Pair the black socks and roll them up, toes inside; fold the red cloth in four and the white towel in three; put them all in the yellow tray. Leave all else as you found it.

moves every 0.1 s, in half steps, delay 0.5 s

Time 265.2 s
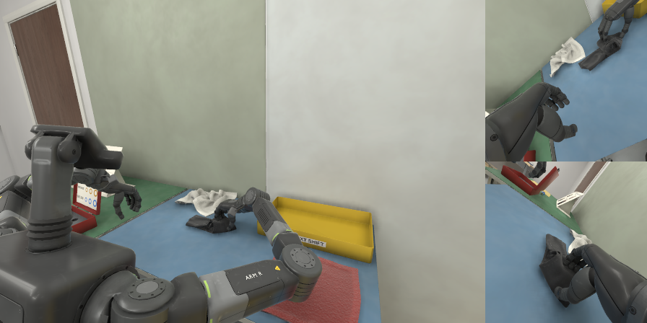C515 R476620456474594521429466562048t515515625i521578625m504578625r487579622l472581609e528596360 L391594438500600500454500411044t515483624i521424625m504423625r487423622l473421610e303568426

hold
hold
Rt500498500
hold
R498504498
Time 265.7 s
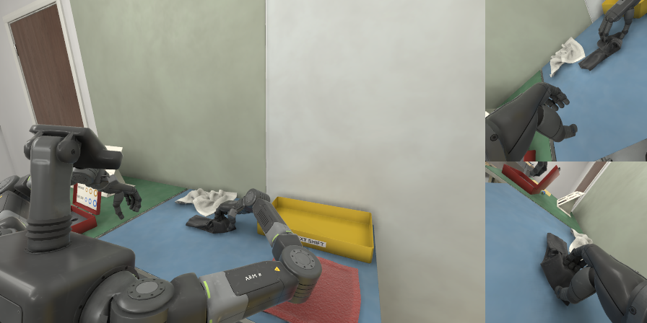C515 R476621456474594521429467562047t515516624i521578625m504578625r487579622l472581609e527596360 L391594438500600500454500411044t515483624i521424625m504423625r487423622l473421610e304568426

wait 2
Rt501498500
Rt500502500i500497500m500496500r500496500l500497500
R498506498t500504500i500495500m500495500r500495500l500495500
R496506500t500504500i500495500m500495500r500495500l500495500
R496506500t500504500i500495500m500495500r500495500l500495500
R496506500t500503500i500495500m500495500r500495500l500495500
R498506500t500503500i500495500m500495500r500495500l500495500
R498506500t500503501i500495500m500495500r500495500l500495500
R496508500i500494500m500495500r500495500l500495500
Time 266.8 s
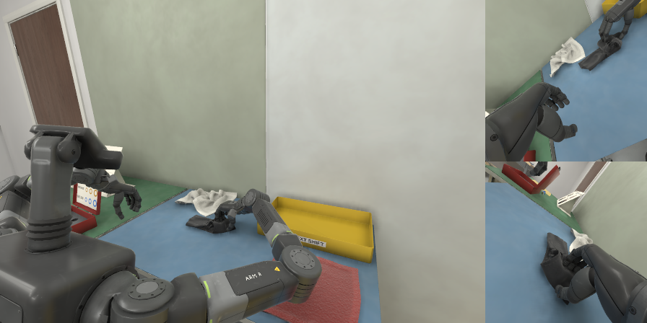C515 R476621456474594521429467562041t515519624i521575625m504574625r487575622l472577609e527596360 L391594438500600500454500411044t515483624i521424625m504423625r487423622l473421610e304568426

Rt501503501i500494500m500494500r500495500l500495500
Rt501505500i500494500m500494500r500495500l500495500
R498508500t501506500i500493500m500494500r500494500l500495500
R496508500t501506500i500492499m500493499r500494500l500495500
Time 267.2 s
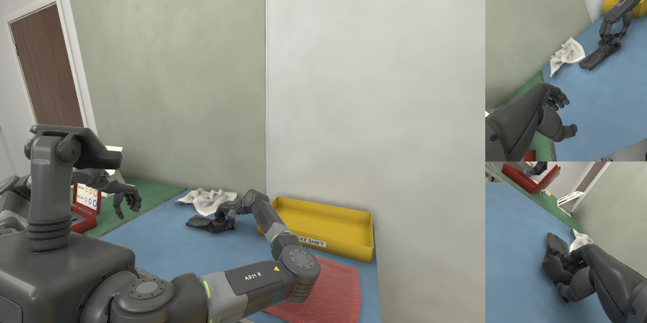C515 R475621457474594521429467562031t515523624i521570626m504569626r487568622l472571609e527597360 L391594438500600500454500411044t515483624i521424625m504423625r487423622l473421610e304568426

Rt500506500i500491499m500492499r500494500l500495500
R498510498t501507499i500491499m501495499r500494500l500495500
R498510500t501505499i500496499m501497499l500495500
Rt502511497i499493497m501495498r500496500l501495500
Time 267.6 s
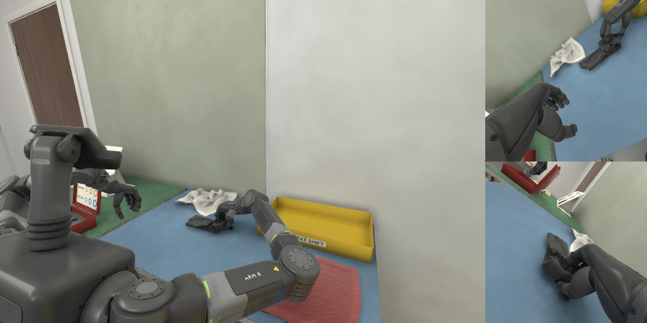C515 R475622457474594522429466562022t514527625i521565626m504564626r487562622l472564609e527597360 L391594438500600500454500411044t515483624i521424625m504423625r487423622l473421610e304568426

R498510498t502516495i499490496m500493497
R498510498t502518494i499489496m500493497
R496510498
Rt502515496i500490497
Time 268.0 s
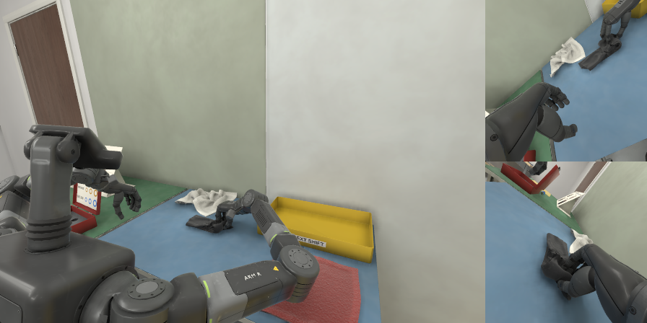C515 R474622457474594522429466562016t514530625i521561627m504561627r487554622l472557609e527597361 L391594438500600500454500411044t515483624i521424625m504423625r487423622l473421610e303568426

R498510498
hold
hold
R500496498496498496500t502513496i499491497m500494498
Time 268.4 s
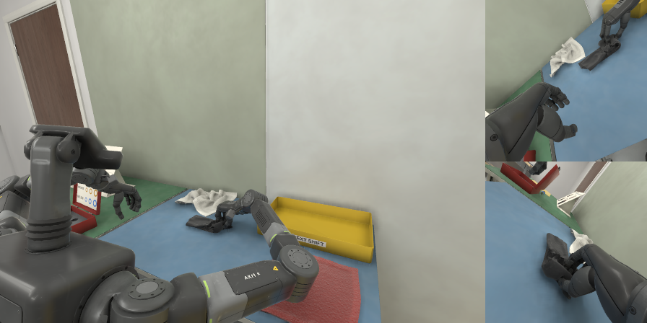C515 R474622458474594522429466561011t514534624i521559626m504559626r487552622l473553609e526597361 L391594438500600500454500411044t515483624i521424625m504423625r487423622l473421610e304568426

R500492498491498489500t502511497i499492498
R502480500486496481500t502510497i499493498m500495499
R502464500481496476500t501509498
R496456502479494474500
R486460505479494472500t501508498l500499500
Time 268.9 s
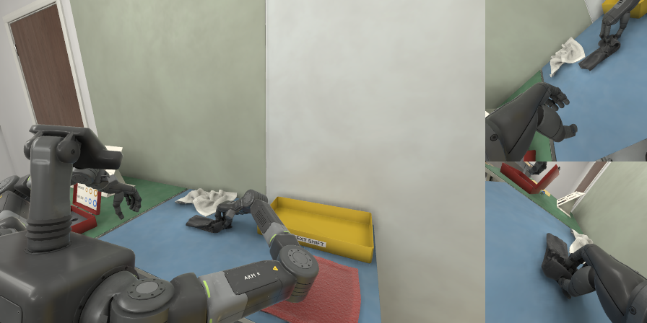C515 R474622458474594522429466562010t514534624i521559626m504559626r487552622l473553609e526597361 L391594438500600500454500411044t515483624i521424625m504423625r487423622l473421610e304568426

R477468510479492470500r500499499
R467474515479492470500
R462480518479492472500
R460486518479490472500
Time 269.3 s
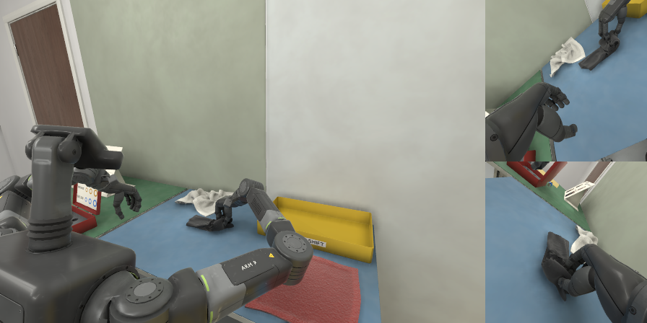C515 R475617458487599511424483562008t515534624i521558626m504557626r487552622l473553609e524590366 L391594438500600500454500411044t515483624i521424625m504423625r487423622l473421610e304568426

R455498517481488470500i500495499
R452510519483488470500e407468556
R450520519485488471500r500499500
R451524517485488475500
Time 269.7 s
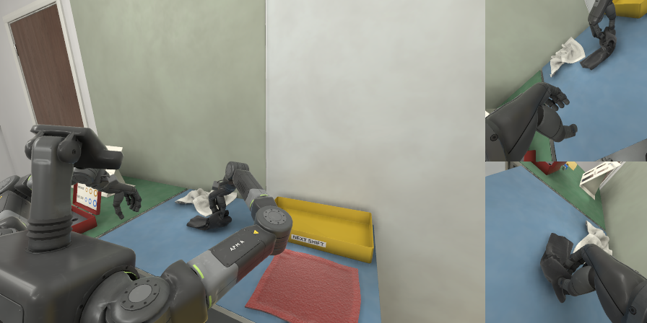C515 R470611460507600495419509558008t515534625i521557626m504556626r487551621l473552609e515579378 L391594438500600500454500411044t515483624i521424625m504423625r487423622l473421610e304567426

R461522512488490481500l500499500
R477514506493494487500
R490504501
R498500498
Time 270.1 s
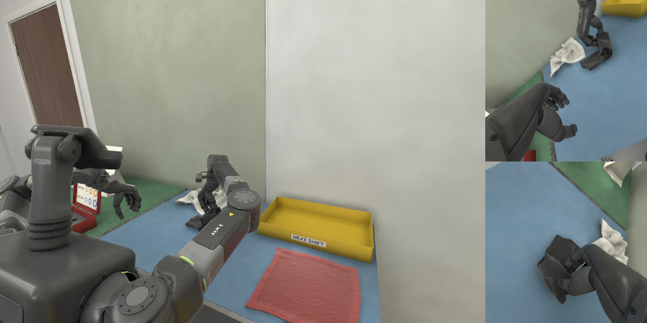C515 R462611464529594482420534549007t515534625i521557626m504556625r487551621l473552609e498571391 L390594438500600500454500411044t515483624i521424625m504423625r487423622l473421610e304567426

hold
hold
R498498498t500507498l500501500
R496498498502500502500t500501499i500501499m500504500r500507501l498507501
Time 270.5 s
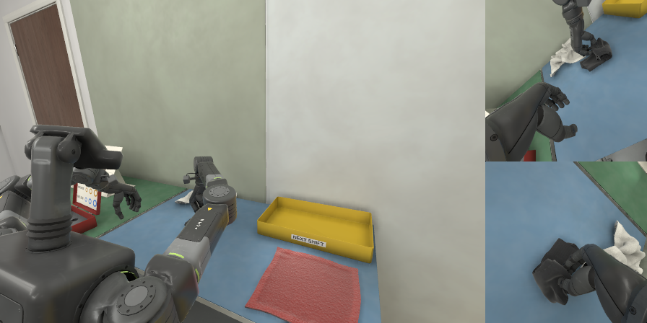C515 R455615467542588477422548541007t515534625i521557626m504556625r487550621l473552609e481570398 L390594438500600500454500411044t515483624i521424625m504423625r487423622l473421610e304567426

R494496501503500506500t500490500i500513500m500514500r500515501l498517502
R494496503505500508500t500482500i500520500m500515500r500525500l500524500
R490496503505500508500t500482500i500518500m500517500r501518499l501520499
R490496501505500508500t500490500
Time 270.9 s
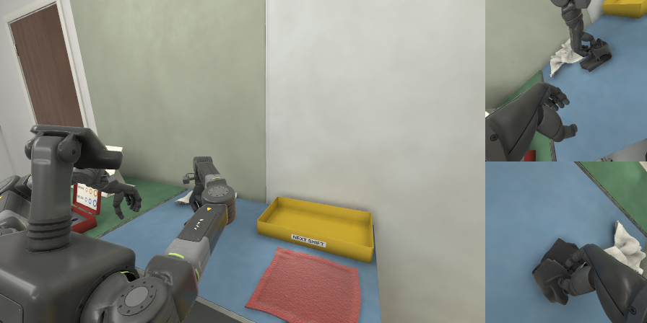C515 R455615467542588477422548541007t515534625i521557626m504556625r487550621l473551609e480570398 L391594438500600500454500411044t515483624i521424625m504423625r487423622l473421610e304567426

R490496501505500510500i500503500r500506500l501505499
R492494503505500512500
R494488501508500515500
R500480498510500521500
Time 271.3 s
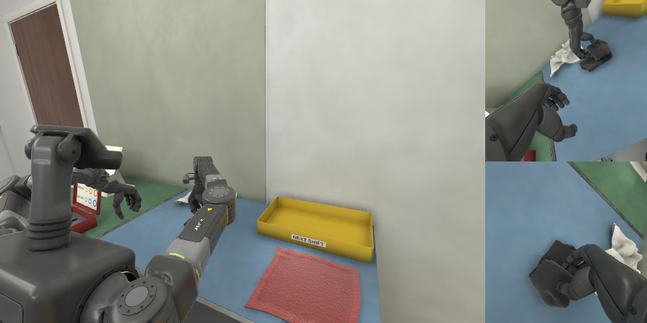C515 R453615468539590479420544542035t515521625i521573626m504570625r487570622l471573610e480570398 L390594438500600500454500411044t515483624i521424625m504423625r487423622l473421610e304567426

R506474495515500527500
R513470493517500530500e564512473
R521476488517502532500e571520467
R530482483518502534500e576532460
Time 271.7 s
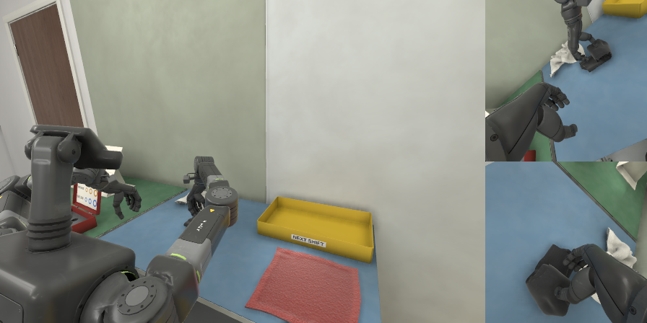C515 R450615469532593483417536543049t515515625i521579626m504579625r487579622l472580609e482571398 L390594438500600500454500411044t515483624i521424625m504423625r487423622l473421610e304567426

R538490478518504534500
R546496475518504534500
R548498475518504534500
R546500475517504532500
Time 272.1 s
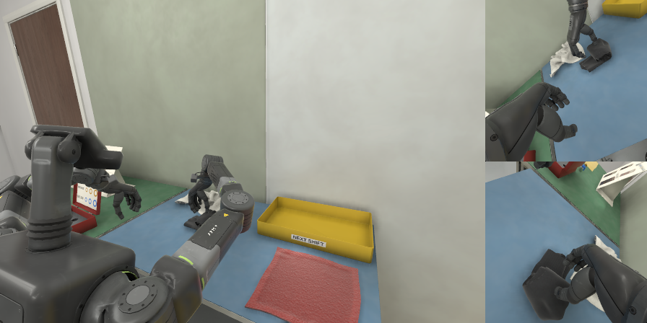C515 R451610469513599493412515546049t515515625i521578626m504579625r487579622l473580609e492573394 L391594438500600500454500411044t515483624i521424625m504423625r487423622l473421610e304567426

R540506478515504529500
R534514480512504523500
R521526488508502515500
R509536493505500508500
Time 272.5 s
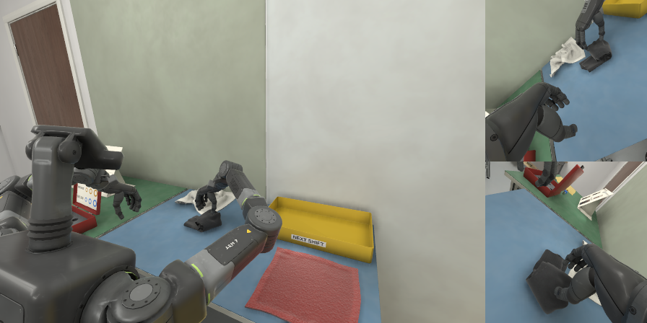C515 R458608465488599506413487548049t515515625i521578626m504579625r487579622l473580609e509581384 L391594438500600500454500411044t515483624i521424625m504423625r487423622l473421610e304568426

R502544496e501522490
R502542498
R502532498
R500522498
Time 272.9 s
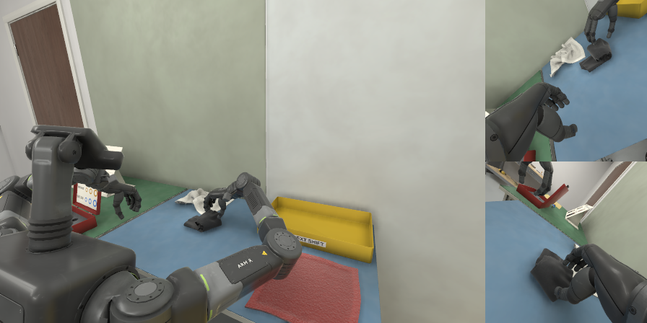C515 R466610461470594518420466548049t515515625i521578626m504579625r487579622l473580609e519593373 L391594438500600500454500411044t515483624i521424625m504423625r487423622l473421610e303568426

R500510498
Ri500500499
R500504498
hold
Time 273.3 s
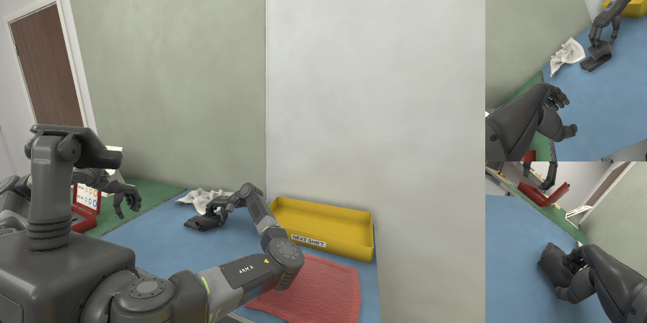C515 R466619461468593519420463548049t515515625i521579626m504579625r487579622l473580609e520598370 L391594438500600500454500411044t515483624i521424625m504423625r487423622l473421610e303567426

Ri500499500
hold
hold
hold
hold
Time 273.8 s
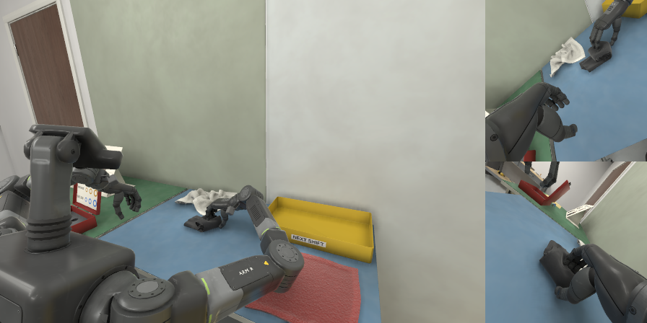C515 R466621461468593519420463548048t515516624i521579625m504579625r487579622l473580609e520599370 L391594438500600500454500411044t515483624i521424625m504423625r487423622l473421610e303567426

R498504498t500505500i500495500m500495500r500495500l500495500
R498506498
R496506498t500505500i500495500m500495500r500495500l500495500
R496506500t500504500i500496500m500495500r500494500l500495500
Rt500504500i500495500m500495500r500494500l500495500
R498506498t500503500i500495500m500494500r500494500l500495500
R498506498t500504500i500495500m500494500r500494500l500495500
R498506500i500495500m500494500r500494500l500495500
R498508500t500504500i500494500m500494499r500494500l500495500
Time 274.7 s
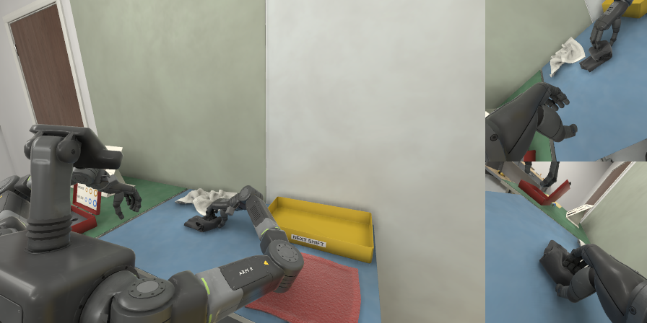C515 R466621461468593519420463548040t515520624i521575625m504575625r487575622l472576609e520599370 L391594438500600500454500411044t515483624i521424625m504423625r487423622l473421610e303567426

Rt500504500i500494500m500493499r500494500l500495500
R498508498t500504500i500493499r500494500l500495500
Rt499504500i500492499m500499499r500494500l500495500
R498510500t499505500i500495499r500494499l500495500
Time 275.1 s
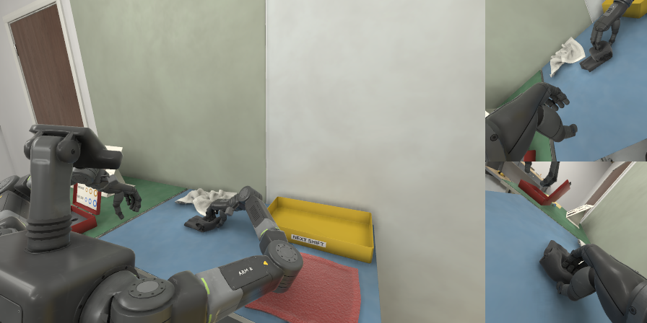C515 R465621462468593519420463548029t515525624i521570626m504568626r487567622l472569609e519600370 L391594438500600500454500411044t515483624i521424625m504423625r487423622l473421610e303567426

Rt500506500i500498500r500494499l500495500
Rt500507499r500494500l500495500
R498510498t500505499m501500500r500495500l501495500
Rt500508498i499493498m501498500r501506500l501504500
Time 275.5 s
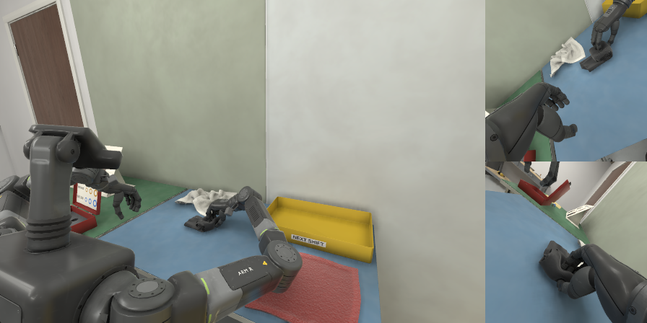C515 R465622462468593519420463547022t516529625i521567626m503564626r487559622l472562609e519600370 L390594438500600500454500411044t515483624i521424625m504423625r487423622l473421610e303567426

Rt501513496i499490497m500497499
R496510500t502517495i499488497m500495499
Rm500496499
Rt502510496
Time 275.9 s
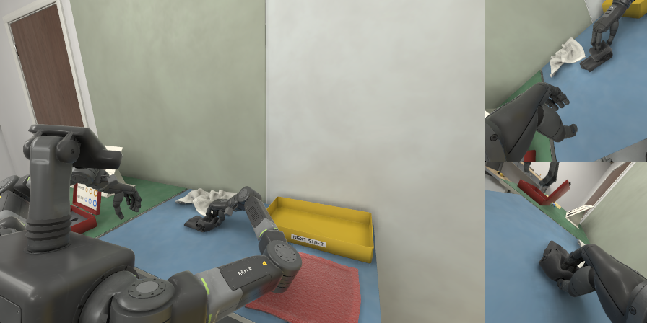C515 R465622462468593519420463547020t515531625i522567626m503565625r487552622l472556609e519600371 L391594438500600500454500411044t515483624i521424625m504423625r487423622l473421610e304567426

Rt502510496m500496499r500499500
R500510498
hold
hold
